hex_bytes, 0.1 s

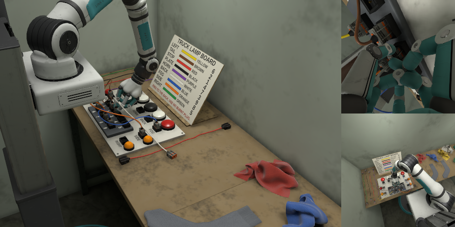R -228 831 1347, -56 80 -21, 51 14 -85, 16, tips 0 -21 150, 25 -10 108, -5 -7 132, -8 17 143, 20 6 93. Base. Camera 894, 0 54 84, 100 -1 0

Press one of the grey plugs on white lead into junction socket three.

7E37F87DB800800800FF08008008008008008007C07CF7B6800800800800800800800800800
